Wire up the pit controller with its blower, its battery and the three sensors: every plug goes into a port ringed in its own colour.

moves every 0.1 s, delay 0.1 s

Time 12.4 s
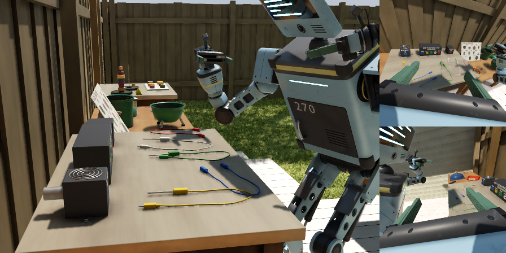C514 R527531642523507403403494477110e544597707 L584517531408529525527505596110e648567479

hold
B502500495
B508499484
B517498468
B525497452
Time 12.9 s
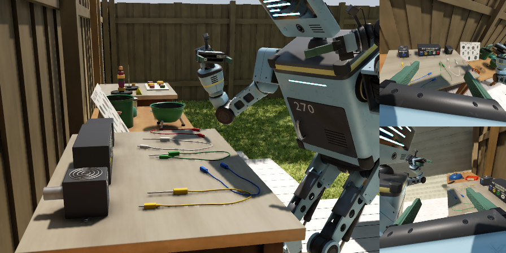C514 R526531645520507402402493480110e545597708 L580517532408529528530505595110e644567478

B531496440
B534495433
B536495430
B535495431
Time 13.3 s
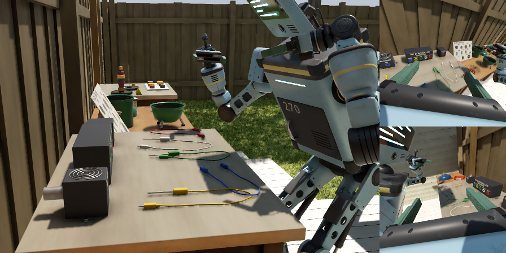C514 R519531660502507400400494498110e550597718 L552517539415529544547505588110e609567475

B533495436
B528496445
B522497457
B514498472
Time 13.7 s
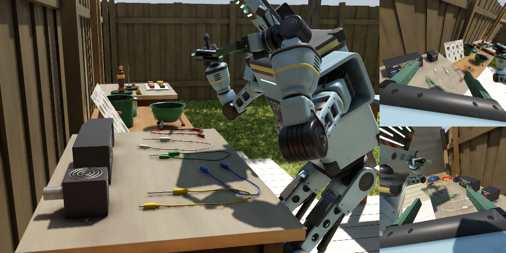C514 R516532676484507402401494516110e557597728 L526517552424529559562504578110e568567478

hold
hold
hold
hold
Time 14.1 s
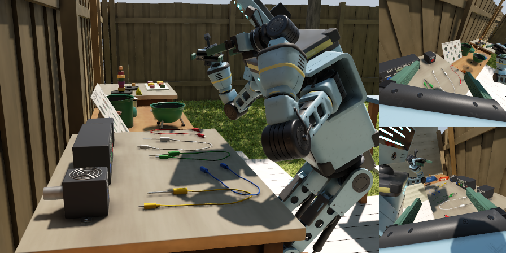C514 R516531679481507402402494519110e559597730 L522517554426529561565505576110e559567480

hold
hold
hold
hold
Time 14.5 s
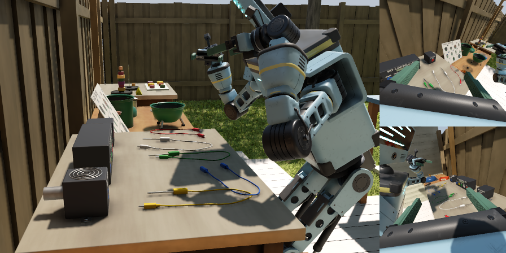C514 R516531679481507402402494519110e559597730 L522517554426529561565505576110e559567480

hold
L497501501500500499500
L493504502500499498500
L489507503501498497500
L485509505501497495500e498500500
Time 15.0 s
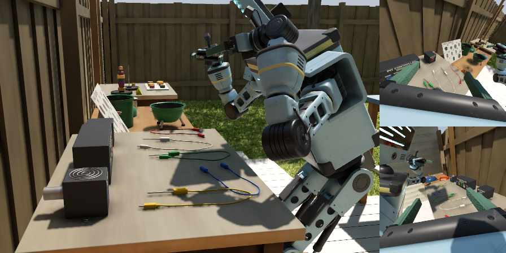C514 R516531679481507402402494519110e559597730 L520518555426530560564503577110e558567481

L480513506501496493500e498498500
L477517507501496493500e497499503
L474521508501495492500e496501503
L472525509500494491500e495499503
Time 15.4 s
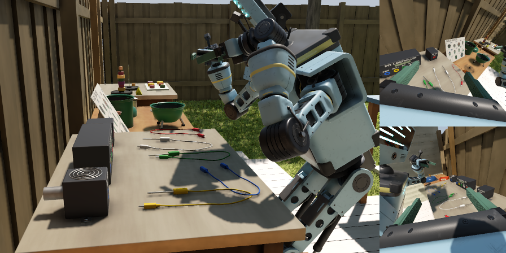C514 R516531679481507402402494519110e559597730 L511524558426537557560496580110e556567482

L471530509500493491500e496500503
L470535509499493491500e496501503
L471539508498492491500e496500504
L472542508497492491500e495500504
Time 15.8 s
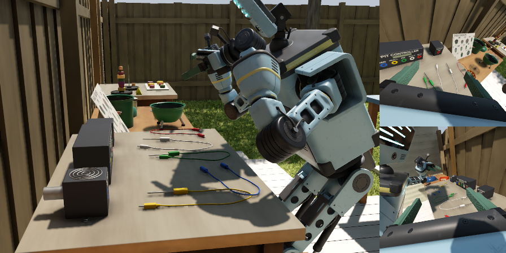C514 R516531679481507402402494519110e559597730 L500536561427546550551489585110e555567483

L474545507496492492500e496500503
L477547505496492493500e497501503
L480547503495492494500e497501503
L483547501494493494500e496501504
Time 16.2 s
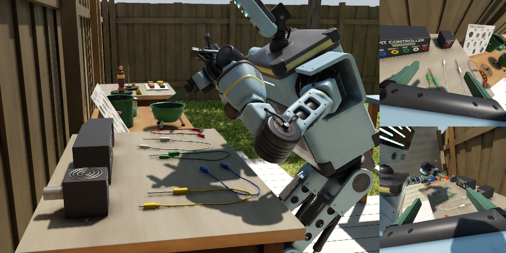C514 R516531679481507402402494519110e559597730 L488555564427557538539489591110e553567484

L486544500494493495500e497502502
L490541499495494496500e498501502
L492537498495495497500e498500502
L494532498495496498500e498500502
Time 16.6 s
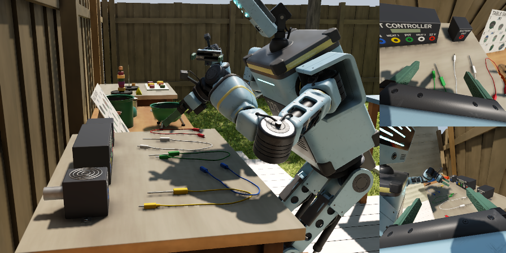C514 R516531679481507402402494519110e559597730 L482574565429565526529494595110e552568486

L496526498496497498500e499501501
L498520498497498498500e499501501
L499513498498499499500
L499507499
